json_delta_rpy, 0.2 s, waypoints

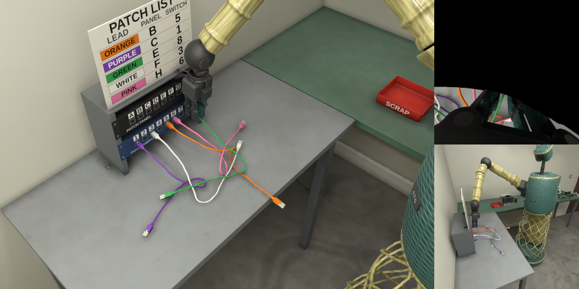R 769 -393 114, 13 -7 -99, -55 -83 -1, 16. Base. Camera 496 615 1029, 14 -68 -72, -98 -18 -2

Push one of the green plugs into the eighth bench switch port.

{"arm": {"position": {"x": -0.7, "y": -0.4, "z": -2.5}, "rotation": {"roll": -0.4, "pitch": -0.5, "yaw": 0.0}, "grip": 0.20}, "base": {"forward": 0.1, "left": 0.0, "turn_left": 0.0}}
